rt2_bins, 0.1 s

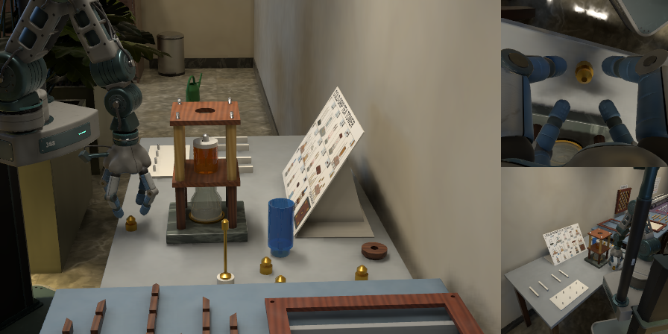R 433 -20 785, -1 0 -100, -8 100 0, 62, tips 0 -40 157, 40 0 158, 0 40 158, -40 0 158. Base. Camera 1479 -1173 1459, -49 80 -35, 85 52 0

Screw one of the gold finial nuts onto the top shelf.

0 128 128 128 128 128 128 157 128 128 128 128 128 128 128 128 128 128 128 128 128 128 128
